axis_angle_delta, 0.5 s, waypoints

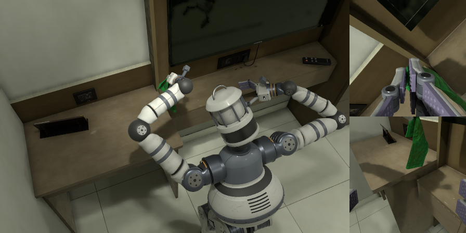R 344 -153 220, 46 82 -36, 84 -53 -13, 120. L 535 121 259, 80 -1 -60, -45 -67 -58, 4. Camera -494 500 1462, 55 -21 -81, -37 -93 -1

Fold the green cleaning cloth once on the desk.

right position: 0.0 0.0 0.0
left position: 2.1 5.5 2.3; rotation: 0.69 -0.10 -0.72 21.4; gripper: 0.0
